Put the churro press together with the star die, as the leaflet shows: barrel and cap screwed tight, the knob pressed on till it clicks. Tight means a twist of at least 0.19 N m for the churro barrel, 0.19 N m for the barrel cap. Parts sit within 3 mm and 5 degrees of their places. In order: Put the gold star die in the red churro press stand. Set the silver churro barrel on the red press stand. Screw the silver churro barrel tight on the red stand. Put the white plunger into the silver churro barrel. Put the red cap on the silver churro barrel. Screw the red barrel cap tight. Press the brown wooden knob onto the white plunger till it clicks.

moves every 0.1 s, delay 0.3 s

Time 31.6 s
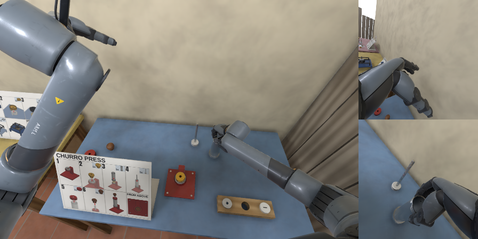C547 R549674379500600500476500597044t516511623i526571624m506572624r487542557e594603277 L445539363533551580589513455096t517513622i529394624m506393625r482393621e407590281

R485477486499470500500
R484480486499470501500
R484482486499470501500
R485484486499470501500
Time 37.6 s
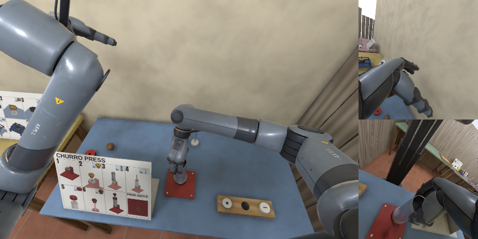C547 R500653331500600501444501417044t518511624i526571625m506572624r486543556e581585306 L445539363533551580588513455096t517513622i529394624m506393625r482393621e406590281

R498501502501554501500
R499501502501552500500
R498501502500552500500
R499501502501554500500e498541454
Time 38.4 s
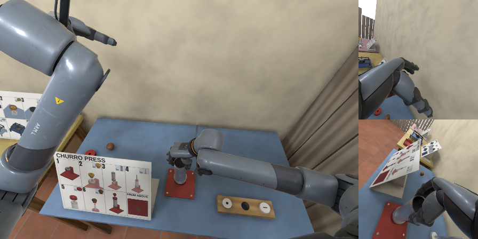C547 R499653333500600499427500569043t517511624i526571624m506572624r486543556e597602275 L445539363533551580588513455096t517513622i529394624m506393625r482393621e406590281

R501502501501559499500e443531477
R502502501500559498500
R502502500500558498500
R501501499500543498500
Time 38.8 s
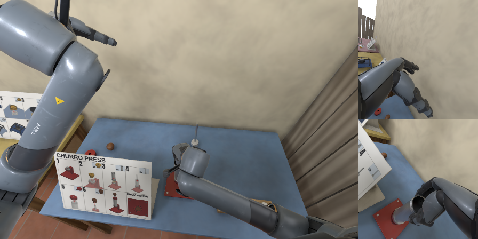C546 R499653334499600500495500600043t516511624i526571624m506572624r486543556e577619261 L445539363533551580589513455096t517513622i529394624m506393625r482393621e407590281

R500501499500520498500
hold
hold
Rt503530495i499486497m500486496
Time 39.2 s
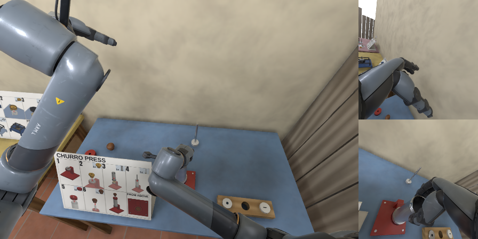C547 R501653335500600501553499585043t516511624i526571624m506572624r486543556e558623258 L445539363533551580589513455096t517513622i529394624m506393625r482393621e407590281

R499502499499499500500t501515499i500493499m500493499
Rt499500500i500499500m500499500
R500502499500498500500t500499500i500501500m500501500
R500502499500494500500t500499500i500501500m500501500
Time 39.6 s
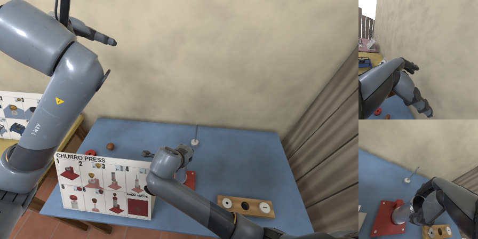C547 R500653335500600500552500585045t516511624i526571625m506572625r486543556e557623258 L445539363533551580589513455096t517513622i529394624m506393625r482393621e407590281

R498502500499476500500t500498500i500502500m500502500e528496504
R497501501499457500500t500497500i500503500m500503500
R498500500500446500500t500494500i501511500m500512499r500498504e558484511
R499499498500442500500t500496500m500510499r500499505
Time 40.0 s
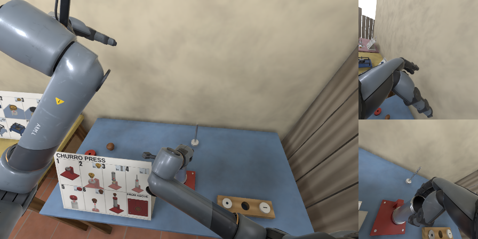C547 R500654335500600500538500592049t516509624i526573625m506575625r486543556e563623259 L445539363533550580589513455096t517513622i529394624m506393625r482393621e407590281

R499499498499441501500t501500500r500499505
R499499498499441501500t501504500r500499505e551461532
R498499498499442501500i500501500r500499505
R499499499499442501500r500499504
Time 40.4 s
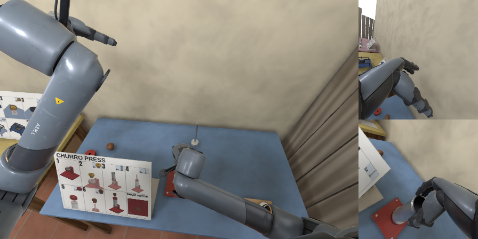C546 R499654334501600500458501591064t516504624i527584625m506585624r487542561e586614265 L445539363533550580588513455096t517513622i529394624m506393625r482393621e406590281

R500498499499444502500t500501500
R502498499499447502500
R502498499499448501500e489468541
R501498499499447500500
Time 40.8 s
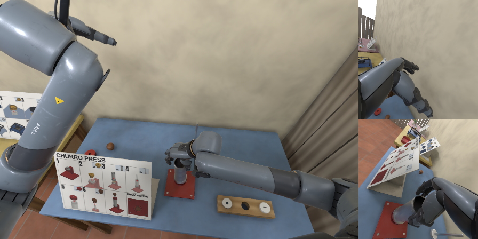C547 R498654332501600501404501528061t517507624i527584625m506585624r487540566e599593284 L445539363533550580589513455096t517513622i529394624m506393625r482393621e407590281

R500498498498445500500
R500498498498443500500
R501498498498442500500
R502499499499441500500
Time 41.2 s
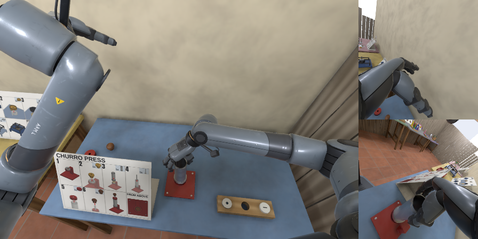C547 R500654332501600501412501452061t517508624i527585625m506585624r487540566e592584300 L445539363533551580589513455096t517513622i529394624m506393625r482393621e407590281

R502499500499441500500
R501499500499442500500
R501498500500456499500
R500498500500479499500
